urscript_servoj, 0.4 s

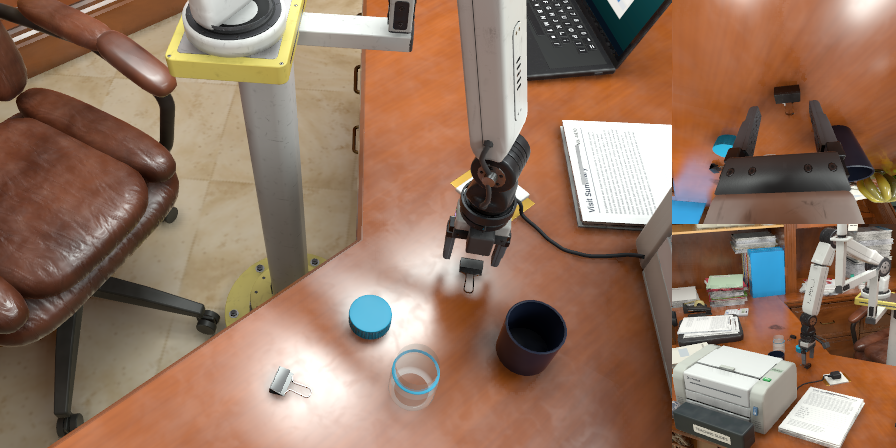R joints -62 55 109 -4 15 71, 299 347 43, 2 -1 -100, 8 100 0, 56. Camera 808 212 778, -59 -7 -80, -11 99 0
servoj([-1.0821, 0.9677, 1.9111, -0.0753, 0.2601, 1.2396])
rq_move(45)

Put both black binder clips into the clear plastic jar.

servoj([-1.0948, 0.9996, 1.8895, -0.0719, 0.2528, 1.2514])
